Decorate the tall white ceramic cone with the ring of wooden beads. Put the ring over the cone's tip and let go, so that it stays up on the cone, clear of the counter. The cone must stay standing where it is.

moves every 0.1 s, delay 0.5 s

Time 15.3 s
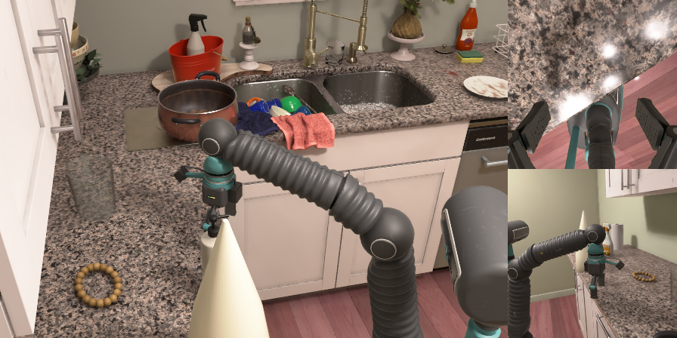C534 R484697487500600500537500593096e568677459

hold
R500497500
R500491500e500491500
R500483500e501482500
R500477500e500477500
R500473500e498478501
R500473500e498479501
R500478500e500479500
R500480500e500479500
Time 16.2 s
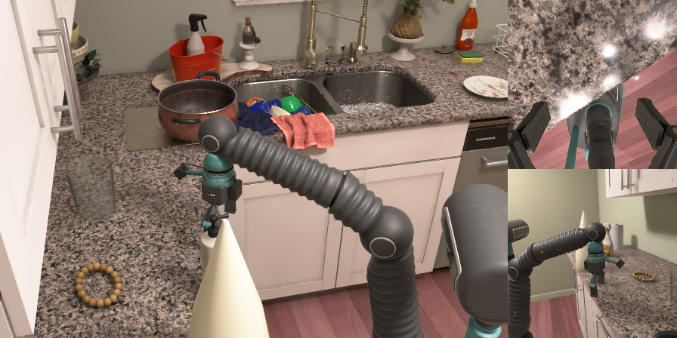C534 R484693487500600500537500593096e568674459

R500480500e501479500
R500480500e501479500
R500486500e503478499
R500493500
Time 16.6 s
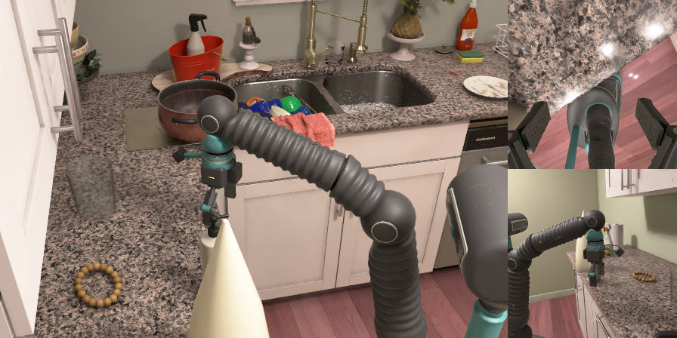C534 R484683487500600500537500593096e567665460

hold
hold
hold
hold
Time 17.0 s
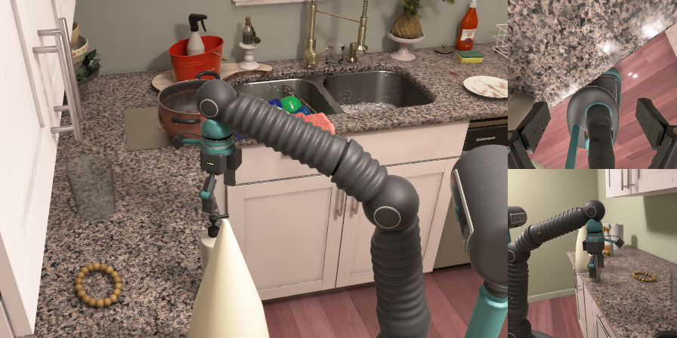C534 R484675487500600500537500593096e568656459

R489502496501495502460
R476505491502490505460
R463509486502485507460
R456510483502481509500
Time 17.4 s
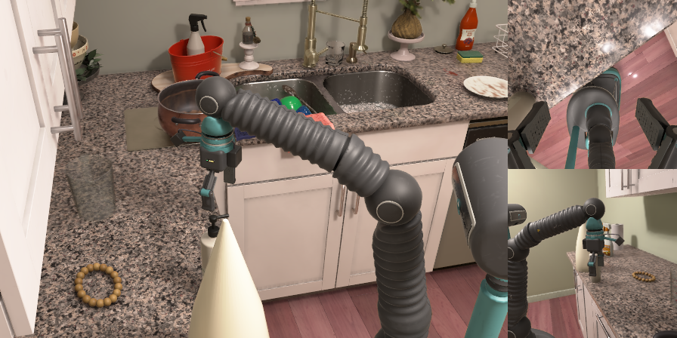C534 R484675487500600500537500593096e568655459

R451512481501479510460
R451511481500479511466
R450511481500478511500
R449511480499478511500
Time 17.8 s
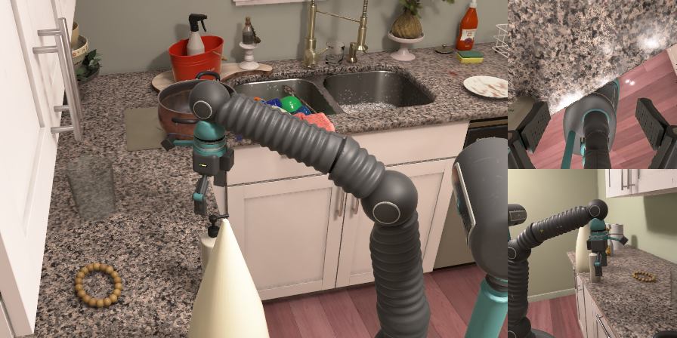C534 R475677484494600502524500597090e565655459

R449512480498478511500
R450512480497479511500
R452511481497480511500
R454510482497481510500
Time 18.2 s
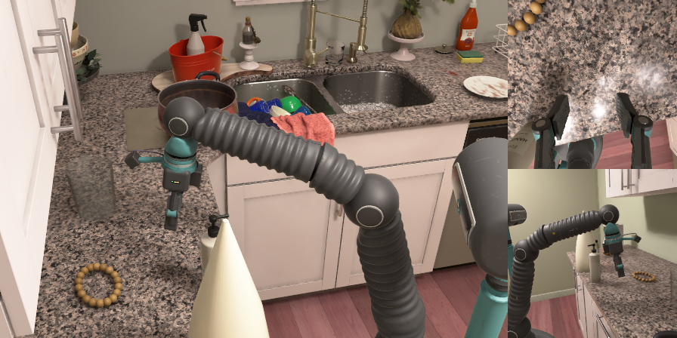C534 R455682476480598499494500600056e555658459

R463508486497484508500
R474505490497488505500
R487502495498494503500
hold
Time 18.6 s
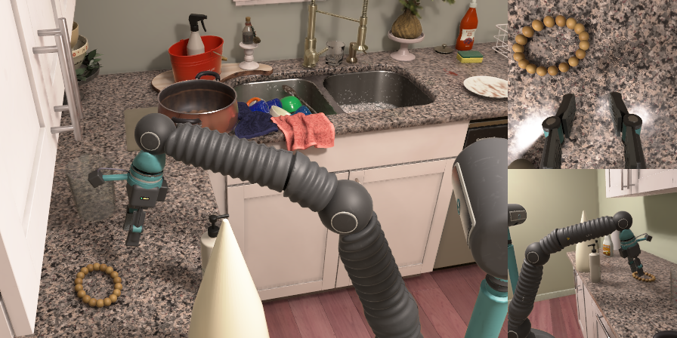C534 R434687467468594488464500593041e543663460

hold
hold
hold
R497506499
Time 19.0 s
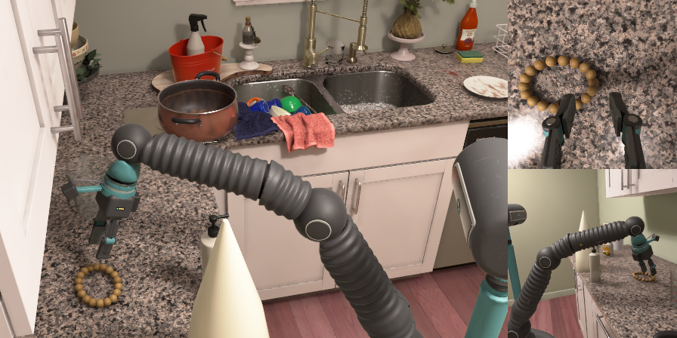C534 R422689463464591479448500586041e534668461

R494514497
R492521495
R492521495
R493518496
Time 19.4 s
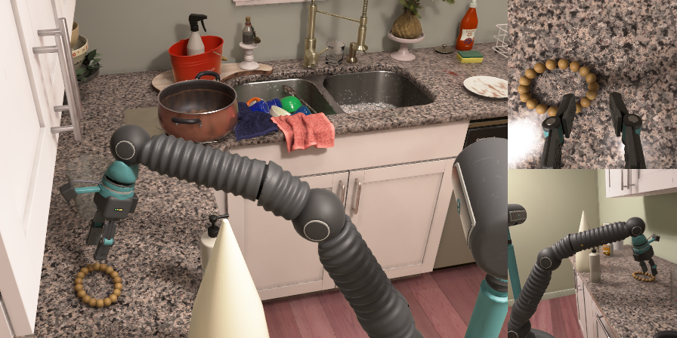C534 R423689463464591478448500586041e534667461

R495512497
R498505498
hold
R500500500
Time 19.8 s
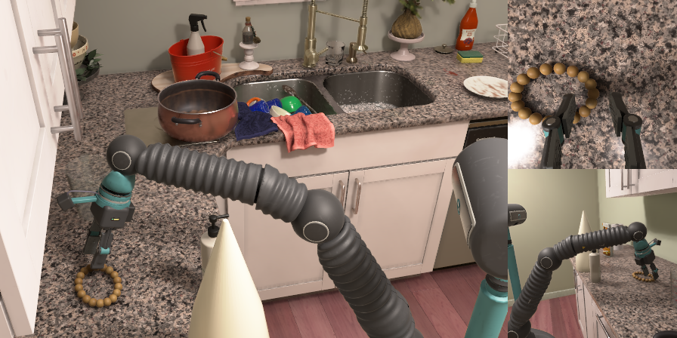C534 R419697461464591478448500586041e533668461

hold
hold
R500500500500500500460
hold
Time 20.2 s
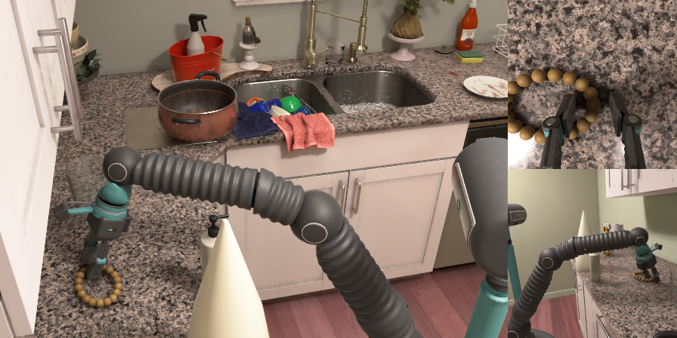C534 R418700460464591478448500586041e533668460

R500501500
hold
hold
hold
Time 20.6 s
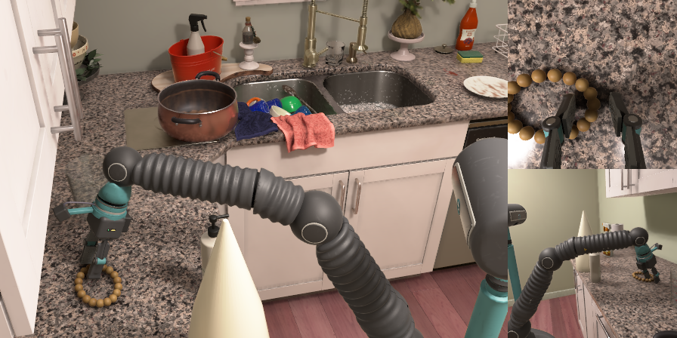C534 R418700460464591478448500586041e533668460

hold
hold
hold
hold
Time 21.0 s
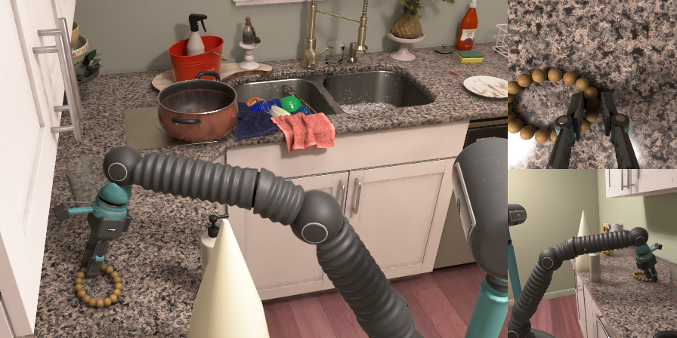C534 R418700460464591478448500586018e533668460

hold
hold
R502490500499500500500
R506477501498501500500
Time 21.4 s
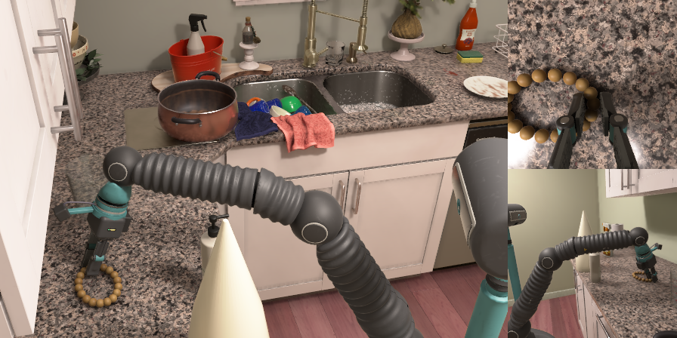C534 R418700460464591478448500586018e533668460

R515462501496504500500
R523457501494506499500
R529454500493507499500
R532456500493508498500
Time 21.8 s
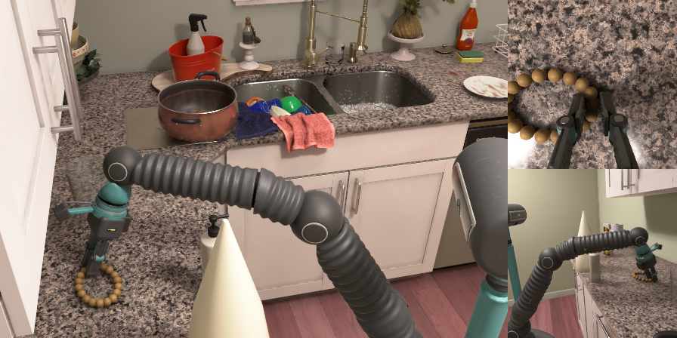C534 R418699460464591478448500586018e532668460

R535458498492510498500
R536460497492511499500
R538461495492511499500
R539462493492512498500
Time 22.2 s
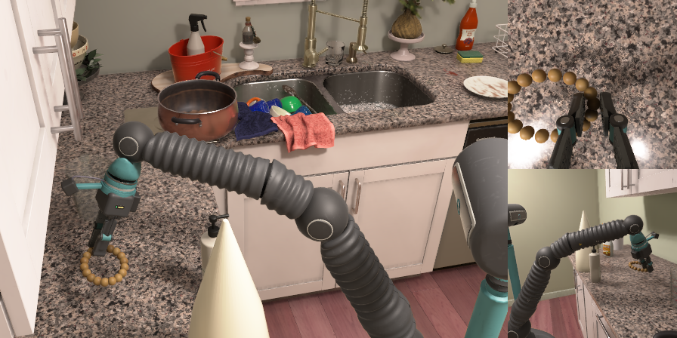C534 R427682460463589474455507589018e537665461

R539464491492512498500
R540465490493513499500
R541466488493513499500
R542467486493514499500
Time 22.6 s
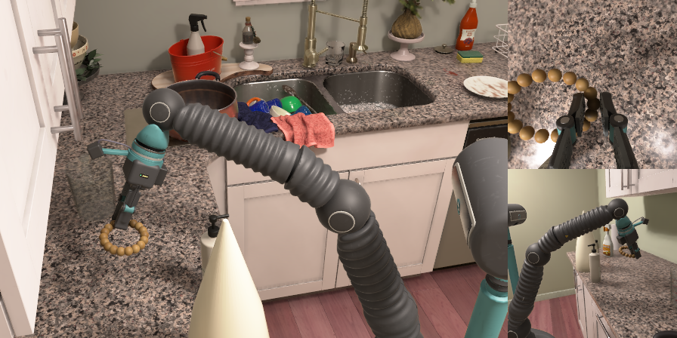C534 R442665459460587470469518593018e549660461

R541470484494514499500
R542471482494515499500
R541472479494515499500
R542473477494515499500
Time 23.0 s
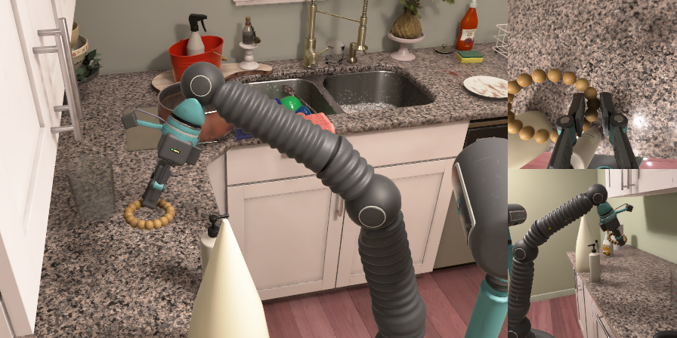C534 R459650455456584469488528595018e563656458

R541476475495515499500
R541478474495516500500
R540480471495516500500
R540481469496515499500
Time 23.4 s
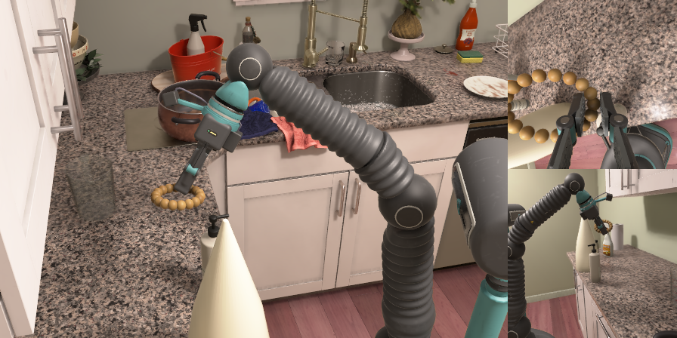C534 R476638448450582472509537593018e577653455

R536485469496514499500
R533488471497513499500
R527491475497511499500
R519494480498508500500
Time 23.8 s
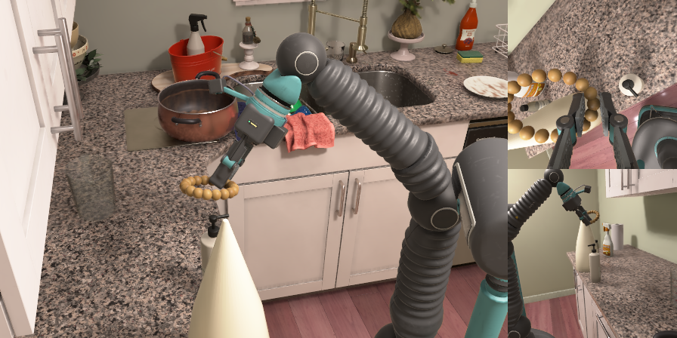C534 R494628437444580479529543585018e590653454

R511497489499505500500
R504499496
hold
hold
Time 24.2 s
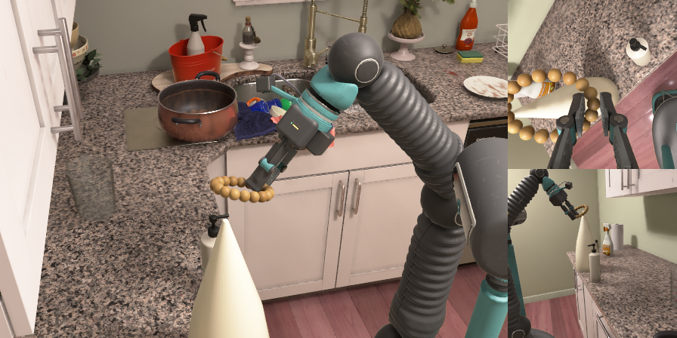C534 R508623425442580486545546576018e594653457

hold
R496501494
R492503488
R488506483501499499500
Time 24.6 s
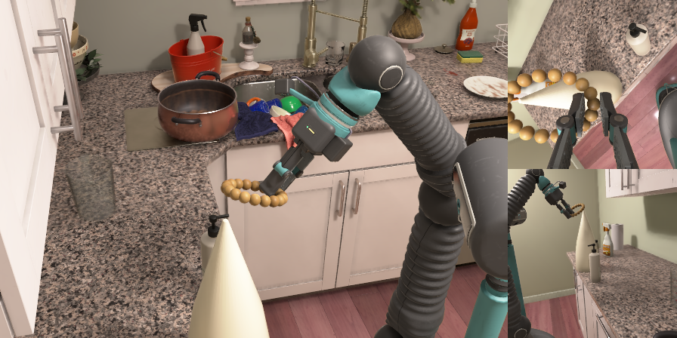C534 R510622422441580488549546574018e593653458

R487508482501499499500
R486512481503500497500
R487516483505500496500
R490521486508499494500
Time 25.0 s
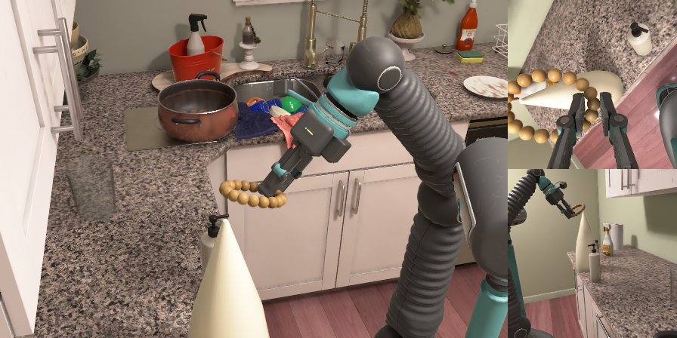C534 R509623420442580488549546574018e592653457

R494523491510500494500
R496523495509500494500
R498520498506500496500
R500515500503500498500
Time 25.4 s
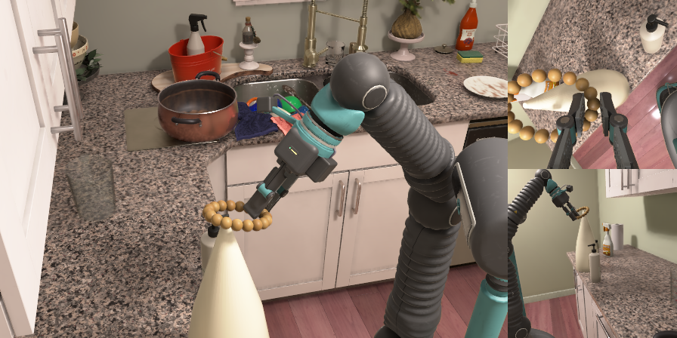C534 R503628412445583492550541576018e586653453

R501510500502500499500
hold
hold
hold
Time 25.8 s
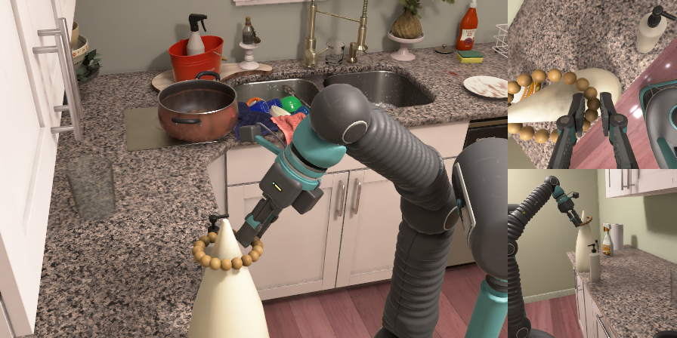C534 R501637409451587502553527581018e584653452

hold
R500500500500500500510
R500500500500500500508
hold
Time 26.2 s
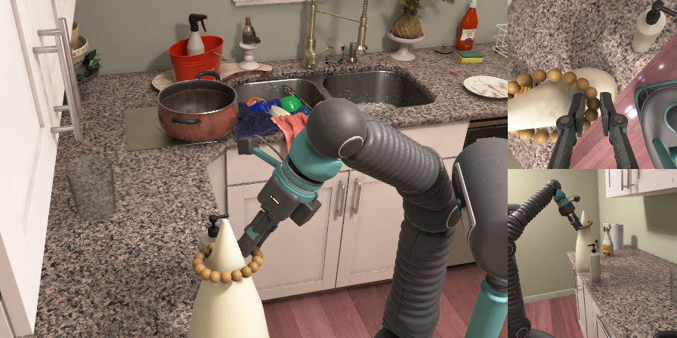C534 R501640409452588504553525581018e585653452

hold
hold
hold
hold
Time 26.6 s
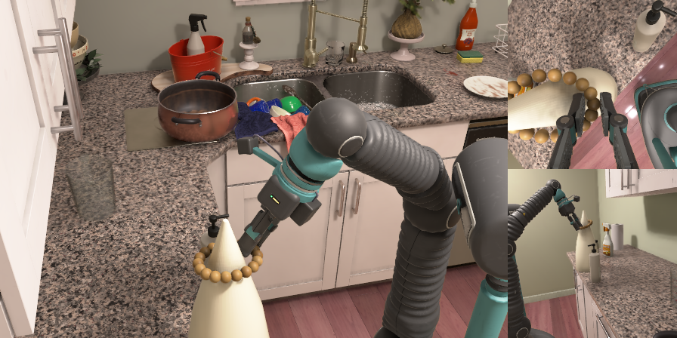C534 R501640409452588504553525581018e585653452

hold
R503491506499500500540
R508481512499500501540
R515477522499499501540
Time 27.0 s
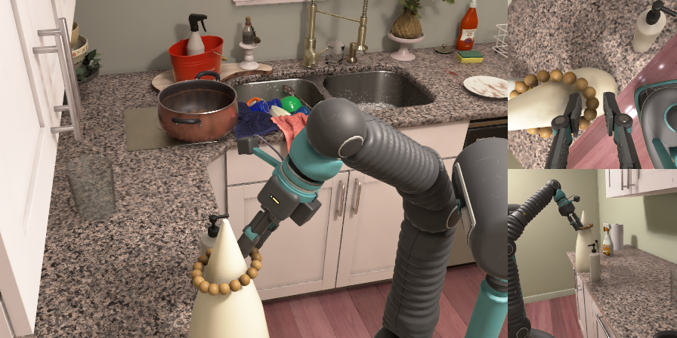C534 R501640409452588504553525581026e585653452

R519478530499499501540
R523482536499500501540
R524487536500500500540
R520492530500500500530
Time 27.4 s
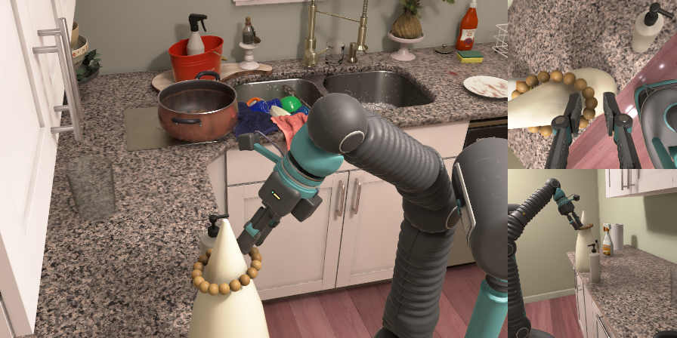C534 R503636412452588503553526581026e584653452

R515495522
R508497512
hold
hold
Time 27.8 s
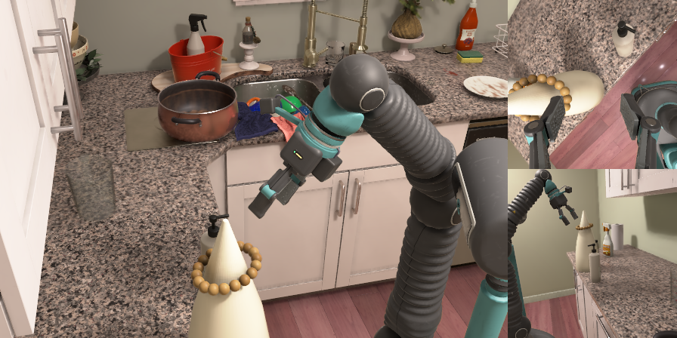C534 R512628425451587501552528581066e591653457

hold
hold
hold
hold
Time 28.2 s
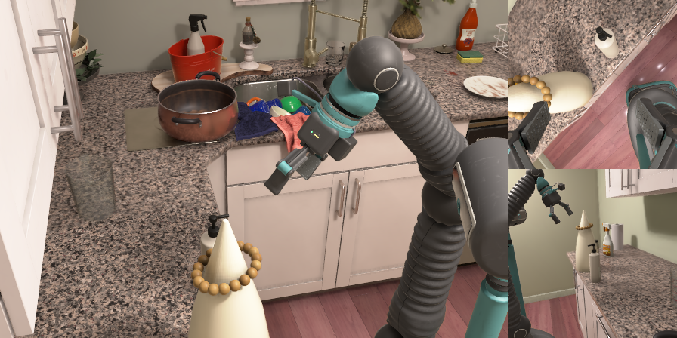C534 R516627431451587501552528581096e595654458

hold
hold
hold
hold
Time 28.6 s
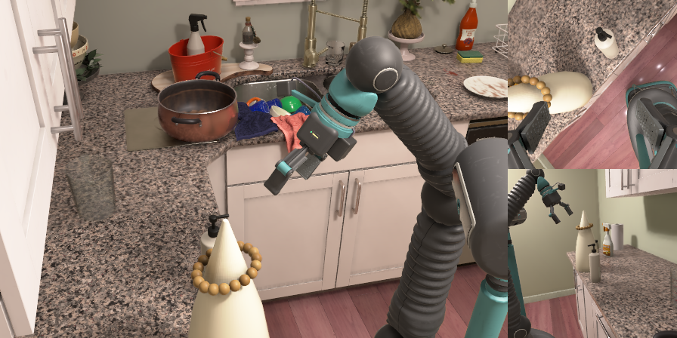C534 R516627431451587501552528581096e595654458

hold
hold
hold
hold
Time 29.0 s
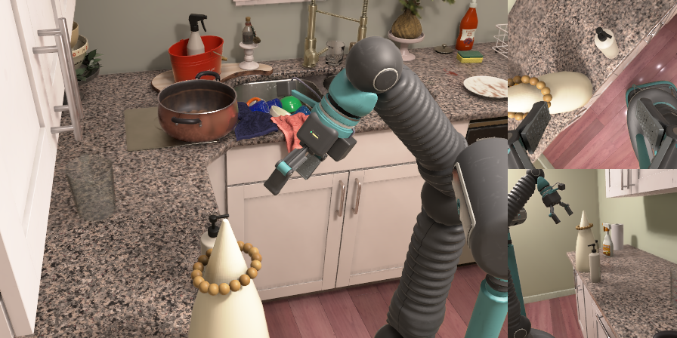C534 R516627431451587501552528581096e595654458

hold
hold
hold
hold
